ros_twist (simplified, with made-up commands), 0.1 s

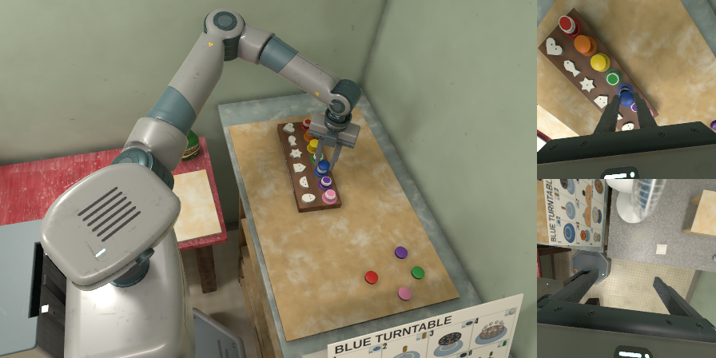R 344 -494 1341, 0 0 -100, 0 -100 0, 128. L 571 371 950, -1 0 -100, 83 -56 0, 34. Base. Camera 167 -302 1888, 19 56 -81, 97 -24 6

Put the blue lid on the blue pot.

right_twist: {linear: {x: 0.000, y: 0.000, z: 0.000}, angular: {x: 0.00, y: 0.00, z: 0.00}}
right_gripper: {position: 0.128}
left_twist: {linear: {x: 0.003, y: 0.005, z: -0.017}, angular: {x: 0.00, y: 0.00, z: 0.00}}
left_gripper: {position: 0.029}
cmd_vel: {linear: {x: 0.000, y: 0.000}, angular: {z: 0.00}}
